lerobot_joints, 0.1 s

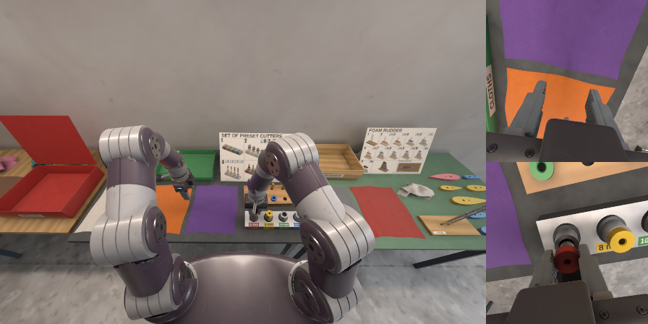R joints -24 23 34 107 -1 16 26, 360 -55 116, 1 0 -100, 0 -100 0, 31. L joints 11 23 27 99 1 31 -102, 431 258 168, 0 -1 -100, -100 1 0, 52. Torso joints 783. Base. Head 0 48. Camera 22 1 838, 67 0 -74, 0 -100 0
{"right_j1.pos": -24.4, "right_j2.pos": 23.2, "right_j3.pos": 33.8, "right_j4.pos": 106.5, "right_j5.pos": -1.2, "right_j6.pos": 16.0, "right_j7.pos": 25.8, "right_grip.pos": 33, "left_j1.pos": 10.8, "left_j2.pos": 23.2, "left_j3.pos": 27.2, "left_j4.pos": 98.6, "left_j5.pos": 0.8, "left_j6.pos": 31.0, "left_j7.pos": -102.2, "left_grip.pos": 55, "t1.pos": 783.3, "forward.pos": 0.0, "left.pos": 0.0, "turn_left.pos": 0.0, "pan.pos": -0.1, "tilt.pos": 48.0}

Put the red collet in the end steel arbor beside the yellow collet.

{"right_j1.pos": -24.3, "right_j2.pos": 24.0, "right_j3.pos": 34.2, "right_j4.pos": 106.1, "right_j5.pos": -1.2, "right_j6.pos": 15.1, "right_j7.pos": 25.7, "right_grip.pos": 0, "left_j1.pos": 10.8, "left_j2.pos": 23.2, "left_j3.pos": 27.2, "left_j4.pos": 98.6, "left_j5.pos": 0.8, "left_j6.pos": 31.0, "left_j7.pos": -102.2, "left_grip.pos": 55, "t1.pos": 783.4, "forward.pos": 0.0, "left.pos": 0.0, "turn_left.pos": 0.0, "pan.pos": 0.0, "tilt.pos": 48.0}
